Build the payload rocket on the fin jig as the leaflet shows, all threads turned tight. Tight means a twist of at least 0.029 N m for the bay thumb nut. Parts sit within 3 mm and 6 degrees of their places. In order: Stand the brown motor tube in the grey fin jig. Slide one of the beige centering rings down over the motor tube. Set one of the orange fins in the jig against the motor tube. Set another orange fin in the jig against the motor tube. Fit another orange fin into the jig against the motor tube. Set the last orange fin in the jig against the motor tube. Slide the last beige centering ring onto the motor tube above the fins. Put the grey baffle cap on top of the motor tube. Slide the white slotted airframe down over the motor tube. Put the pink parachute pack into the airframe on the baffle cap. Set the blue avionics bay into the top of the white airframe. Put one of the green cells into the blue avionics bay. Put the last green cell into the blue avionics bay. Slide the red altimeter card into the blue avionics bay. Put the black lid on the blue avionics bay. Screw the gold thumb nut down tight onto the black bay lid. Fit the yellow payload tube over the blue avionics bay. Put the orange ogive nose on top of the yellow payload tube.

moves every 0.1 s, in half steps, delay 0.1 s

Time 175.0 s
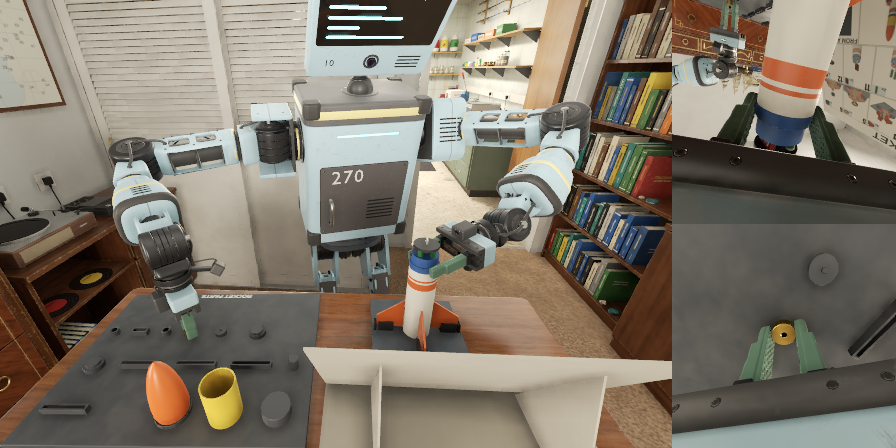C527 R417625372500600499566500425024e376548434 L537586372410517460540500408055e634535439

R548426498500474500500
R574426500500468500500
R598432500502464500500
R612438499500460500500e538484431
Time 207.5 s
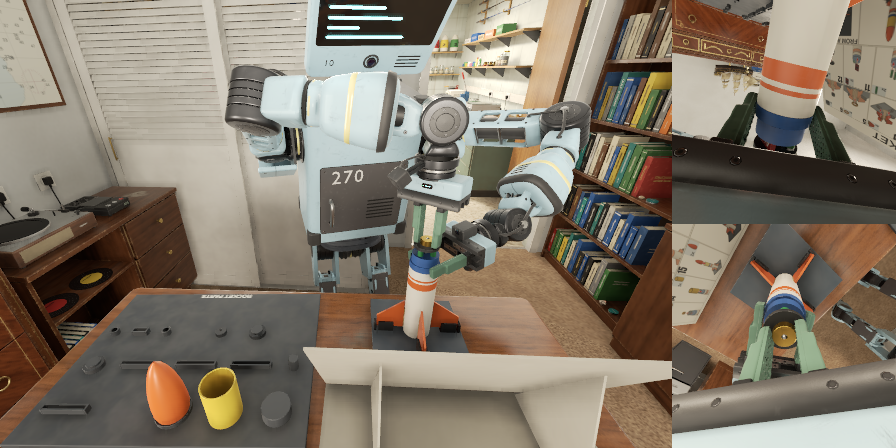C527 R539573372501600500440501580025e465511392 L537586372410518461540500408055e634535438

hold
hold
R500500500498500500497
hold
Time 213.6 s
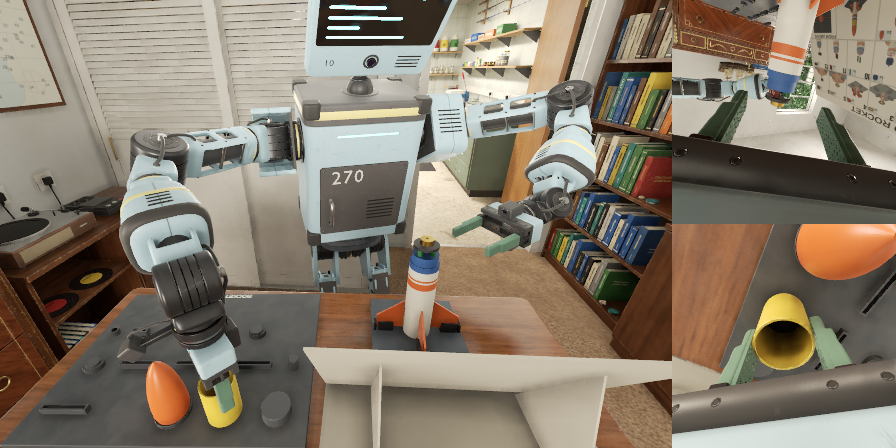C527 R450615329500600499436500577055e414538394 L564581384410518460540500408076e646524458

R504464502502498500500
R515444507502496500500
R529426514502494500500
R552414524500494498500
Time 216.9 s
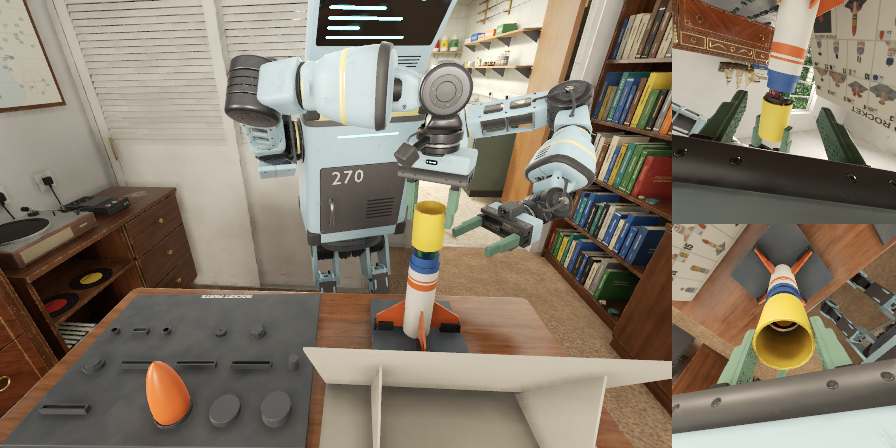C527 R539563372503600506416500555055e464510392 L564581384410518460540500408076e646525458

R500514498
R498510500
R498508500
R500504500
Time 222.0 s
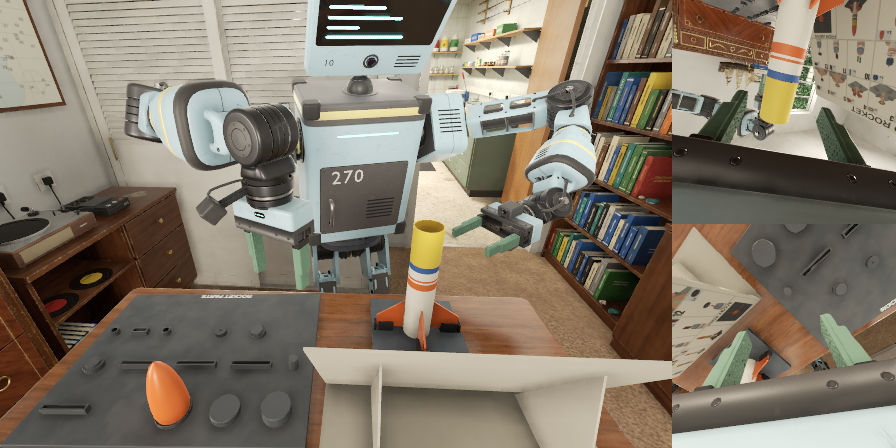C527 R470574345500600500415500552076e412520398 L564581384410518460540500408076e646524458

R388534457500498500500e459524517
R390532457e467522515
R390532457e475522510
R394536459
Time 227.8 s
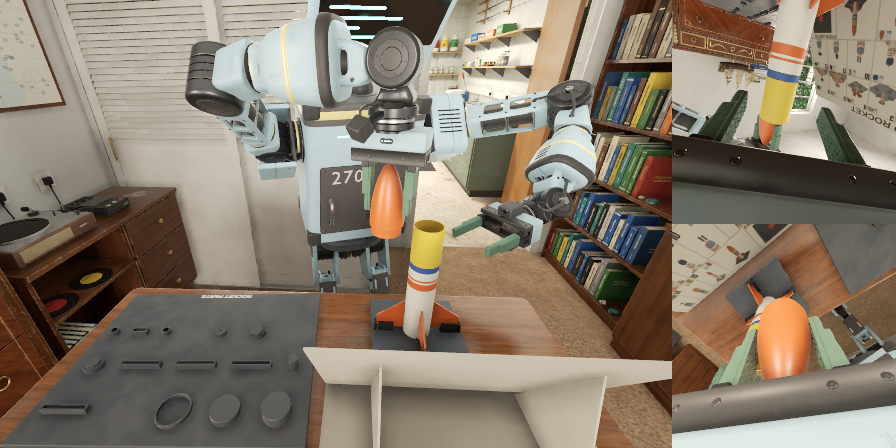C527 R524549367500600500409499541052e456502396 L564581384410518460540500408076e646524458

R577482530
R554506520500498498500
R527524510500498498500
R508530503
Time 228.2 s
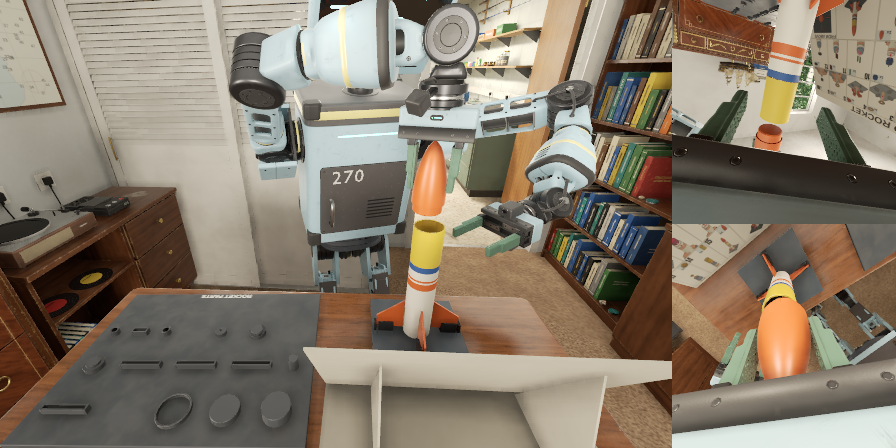C527 R539547372500600500408500540052e467502397 L564581384410517460540500408076e646524458

R500522500
R500508500
hold
hold
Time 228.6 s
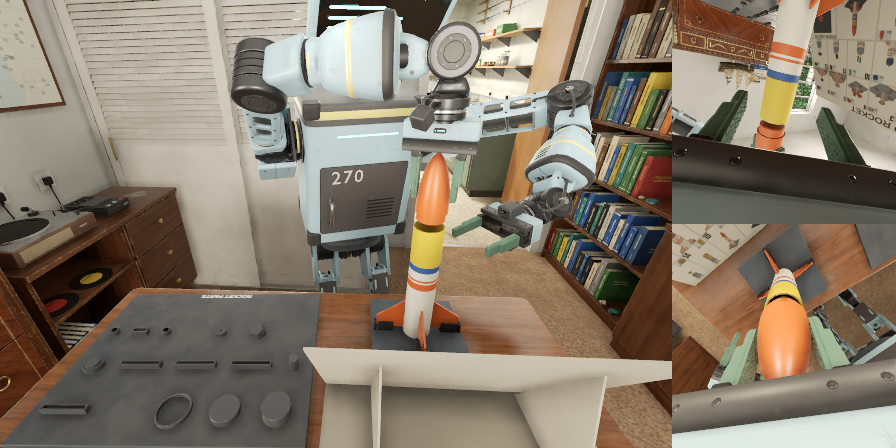C527 R539551372500600500408500540052e466503396 L564581384410518460540500408076e646524458

R500506500498500502500
R500512500
R500512500
R500510500498500500500
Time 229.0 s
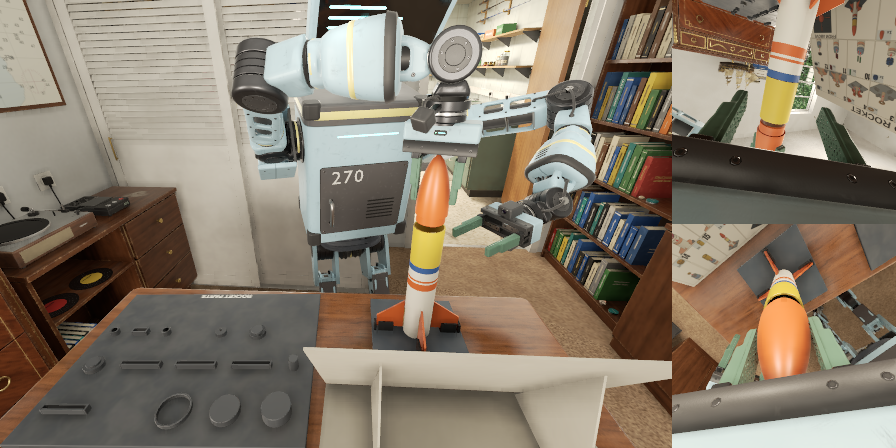C527 R540552373499600499408499540052e467504396 L564581384410518460540500408076e646524458

R500510500
R500512500
R500516500
R500516500
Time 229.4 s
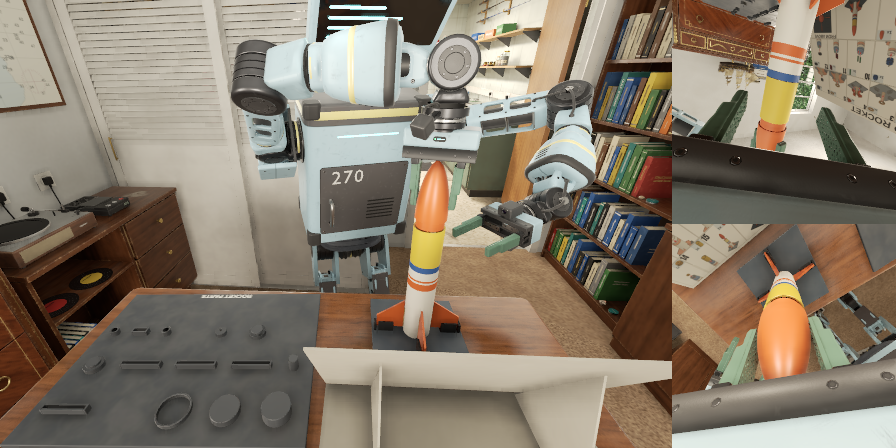C527 R540555373499600498408500540052e466504395 L564581384410518460540500408076e646524458

R500516500
R500514500
R500510500
hold
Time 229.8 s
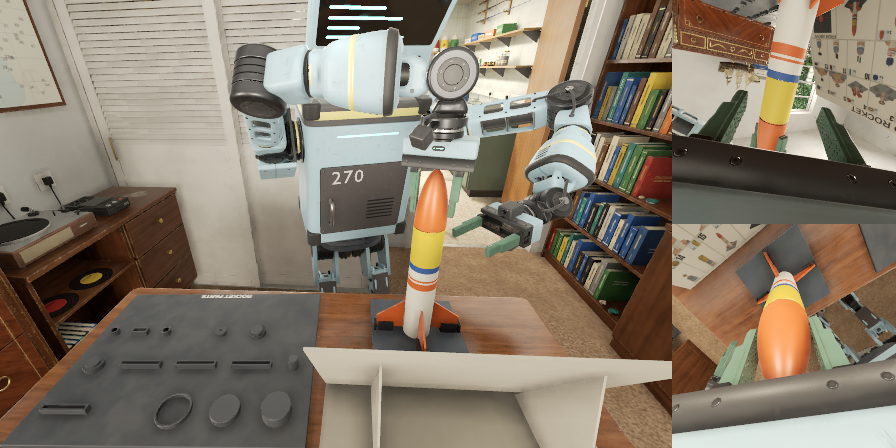C527 R540558373499600499408500540052e466506395 L564581384410518460540500408076e646524458

hold
R500502500500500500516
hold
hold
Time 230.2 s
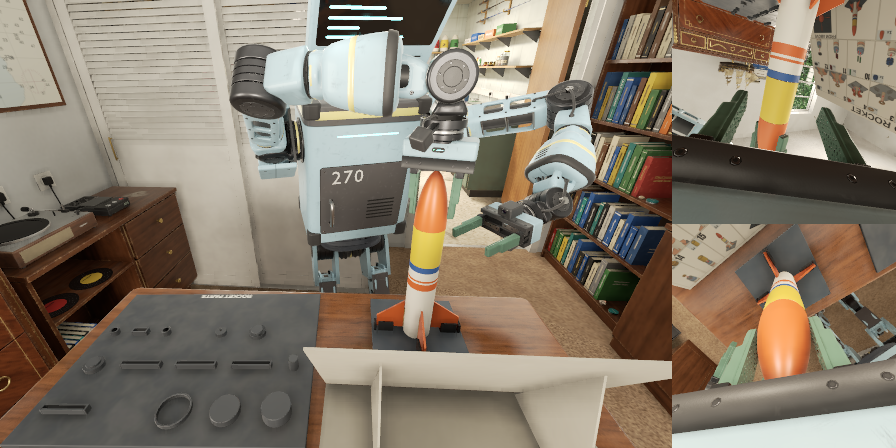C527 R540558373499600499408500540067e466506395 L564581384410518460540500408076e646525458

hold
hold
hold
R500484500
R500464500
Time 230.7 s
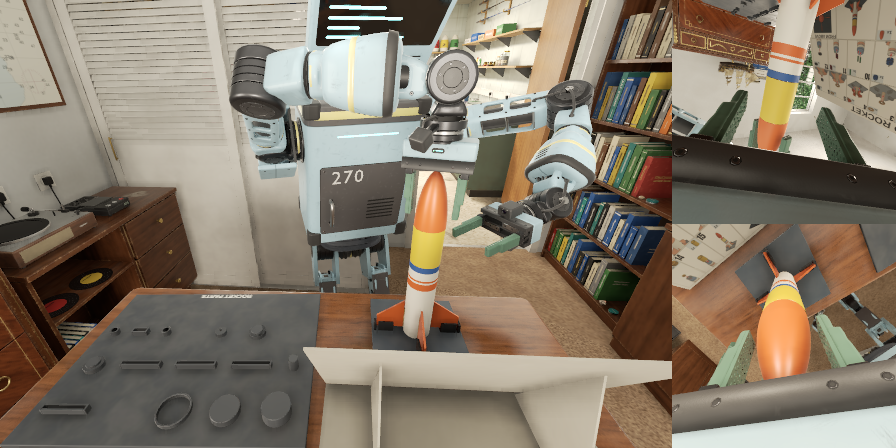C527 R539557372499600498408500540068e466505395 L564581384410518460540500408076e646525458

R500438502
R496420504
R489404513
R478402524
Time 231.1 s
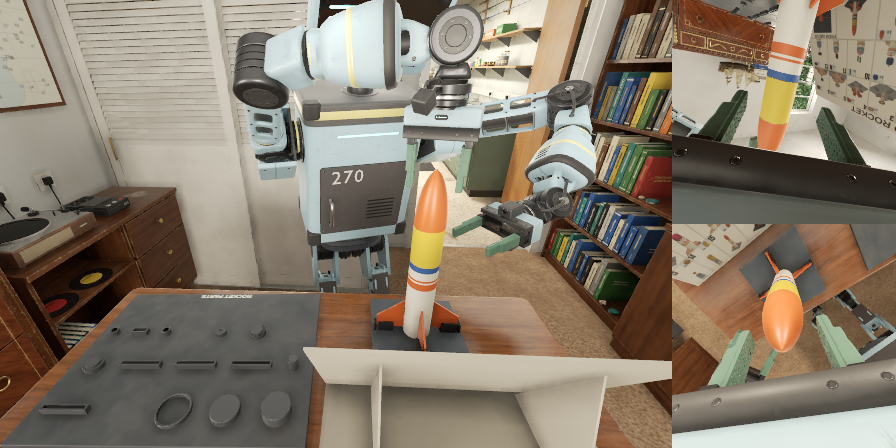C527 R539541374499600498408500540068e467499399 L564581384410517460540500408076e646524458

R460420544
R443448559e435460520
R432480570e417472517
R432508572e417484511
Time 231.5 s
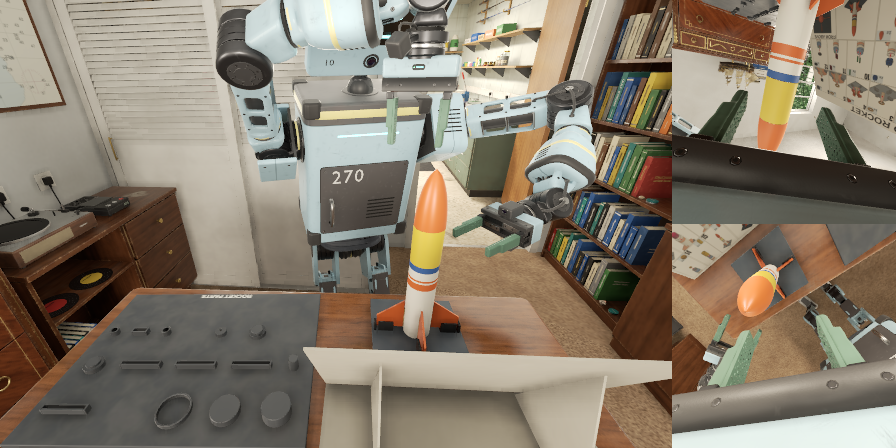C527 R527528386499600498408500539068e455491404 L564580384410517460540500408076e646524458

R449542557e430502502
R467554537
R484550519
R495536508
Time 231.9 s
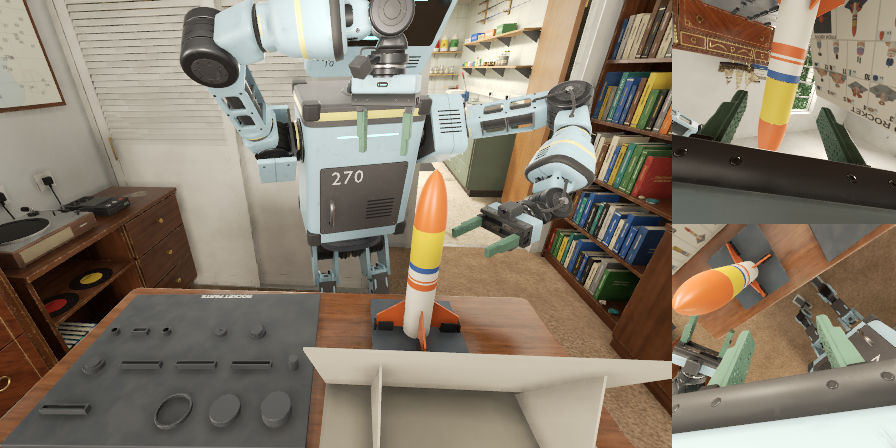C527 R519538394499600498408500540068e443492403 L564581384410518460540500409076e646525458

R498522502
hold
hold
hold
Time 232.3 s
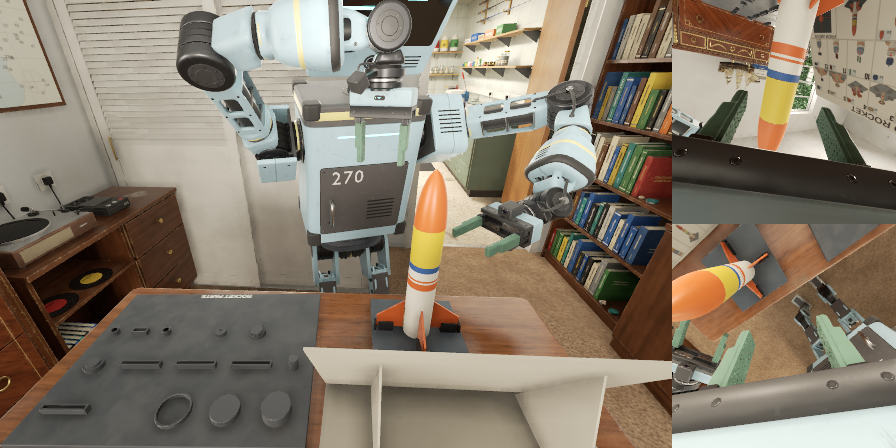C527 R519541395499600498408500540068e443493403 L564581384410518460540500408076e646525458

hold
hold
hold
hold
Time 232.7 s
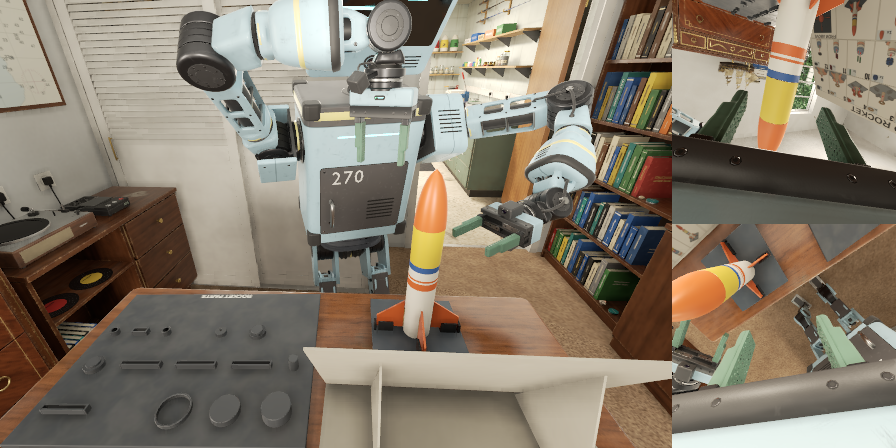C527 R519541395499600498408500540068e443493403 L564581384410518460540500408076e646525458

hold
hold
hold
hold
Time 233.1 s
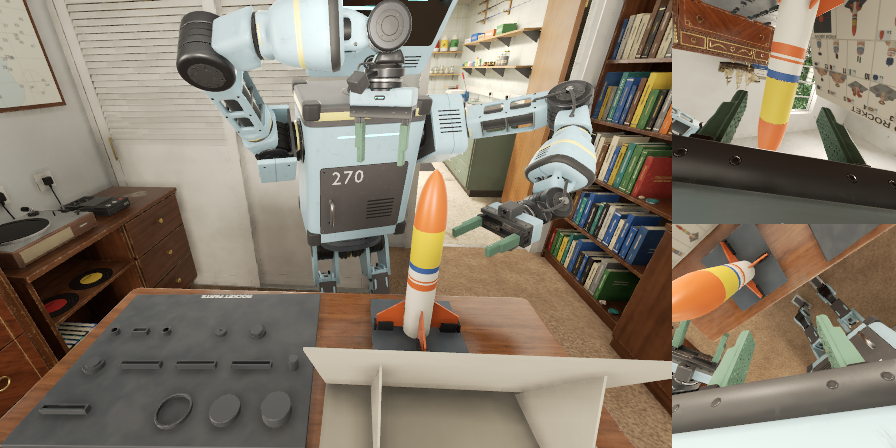C527 R519541395499600498408500540068e443493402 L564581384410518460540500408076e646525458

done
